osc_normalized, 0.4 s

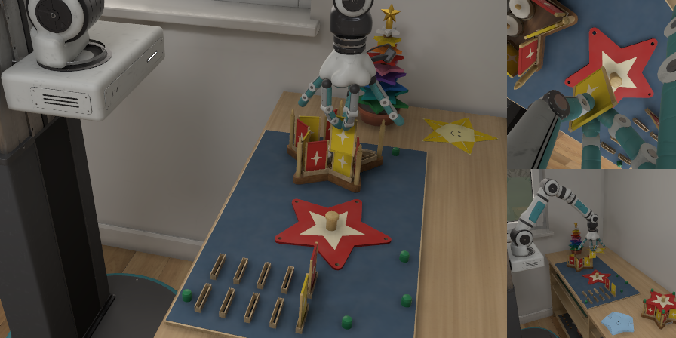R 597 67 982, 2 -1 -100, -20 -98 1, 4, tips 0 -9 147, 102 -33 138, 7 8 147, -7 8 146, -102 -34 138. Base. Camera 691 -1012 1561, -21 81 -54, 97 25 0

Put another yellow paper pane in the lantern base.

[0.084, 0.318, 0.003, -0.009, -0.008, 0.435, 1.00, 0.000, 0.000, 0.000, 0.000, 0.000, 0.000, 0.000, 0.000, 0.000, 0.000, 0.000, 0.000, 0.000, 0.000, 0.000, 0.000, 0.000, 0.000]
